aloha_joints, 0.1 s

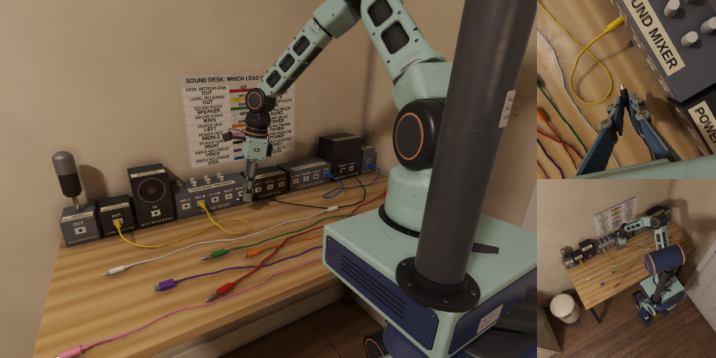R joints 21 42 39 107 -28 36 -41, 517 120 71, 6 17 -98, 95 -30 0, 12. Torso joints 316. Base. Camera -237 444 437, 82 -43 -36, -47 -88 -2
[0.375, 0.739, 0.685, 1.870, -0.488, 0.626, -0.720, 0.09, 0.316, 0.000, 0.000, 0.000]

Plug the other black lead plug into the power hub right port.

[0.405, 0.669, 0.678, 1.887, -0.422, 0.644, -0.636, 0.04, 0.316, 0.000, 0.000, 0.000]
